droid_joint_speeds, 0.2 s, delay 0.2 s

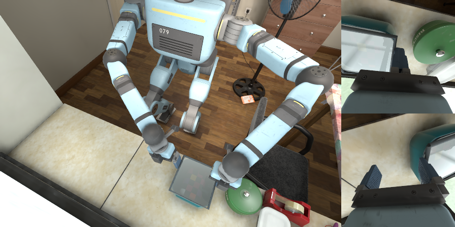R joints 82 -14 -92 41 -84 68 -126, 688 214 77, 0 33 -94, 1 94 33, 90. L joints 98 50 -113 79 -80 74 -153, 688 431 95, 0 -2 -100, 0 100 -2, 0. Torso joints 169. Camera 951 328 771, -56 -23 -80, -42 91 3

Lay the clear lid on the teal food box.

[-0.02, -0.02, 0.00, -0.04, 0.00, -0.01, -0.02, 0.00, -0.02, -0.01, 0.00, -0.01, 0.00, -0.02, -0.01, 1.00, -0.001]
